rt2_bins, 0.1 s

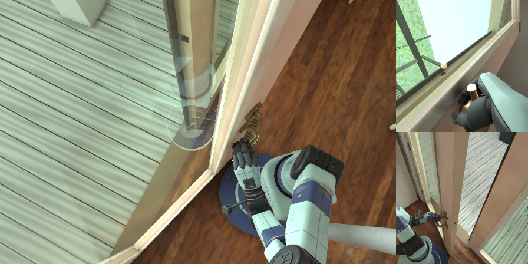R 166 196 924, 97 -14 -20, 23 22 95, 18, tips 16 28 124, 17 58 124, 4 64 125, -13 84 122, -27 87 110. Camera 12 363 1897, 24 -7 -97, -31 -95 -1

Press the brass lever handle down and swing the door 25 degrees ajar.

0 126 127 129 130 129 127 209 128 128 128 128 128 128 128 128 128 128 128 128 128 128 128
